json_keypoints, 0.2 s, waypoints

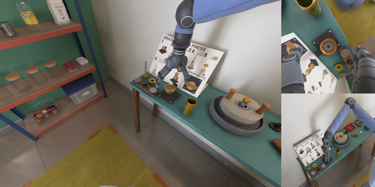R 716 -35 126, 1 0 -100, -36 93 0, 152, tips 0 -92 177, 15 90 178, -15 90 178. Camera 151 12 569, 68 18 -71, 24 -97 -1
{"arm": {"points": [714.7, -35.0, 245.9, 746.7, -115.5, 126.2, 685.4, 45.5, 125.5], "thumb": [0.0, -91.7, 176.6], "index": [15.2, 90.4, 177.9], "middle": [-15.2, 90.1, 177.9]}}

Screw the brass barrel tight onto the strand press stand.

{"arm": {"points": [709.4, -42.1, 247.1, 746.0, -111.5, 127.3, 675.3, 28.0, 127.0], "thumb": [0.0, -79.5, 176.6], "index": [15.2, 78.4, 177.9], "middle": [-15.2, 78.1, 177.9]}}
